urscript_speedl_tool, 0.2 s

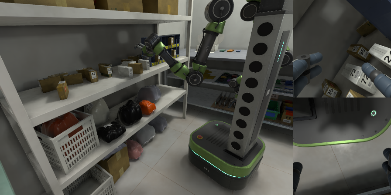R 759 668 1124, 0 100 0, -61 0 79, 126, tips 0 -75 146, 12 74 147, -12 74 147. L -60 143 1149, -56 9 83, 48 85 23, 63, tips 0 41 146, 12 -39 147, -12 -40 147. Base. Camera 1114, -2 41 91, 100 6 0

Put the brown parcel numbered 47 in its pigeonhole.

speedl(in_tool([0.000, 0.000, 0.000, 0.00, 0.00, 0.00]), a=5) # right
rq_move(0) # right
set_thumb([0.000, 0.000, 0.000]) # right
set_index([0.000, 0.000, 0.000]) # right
set_middle([0.000, 0.000, 0.000]) # right
speedl(in_tool([-0.217, -0.146, -0.002, 0.14, -0.33, -0.64]), a=5) # left
rq_move(126) # left
set_thumb([0.000, 0.000, 0.000]) # left
set_index([0.000, 0.000, 0.000]) # left
set_middle([0.000, 0.000, 0.000]) # left
set_base([0.000, 0.000, 0.00])
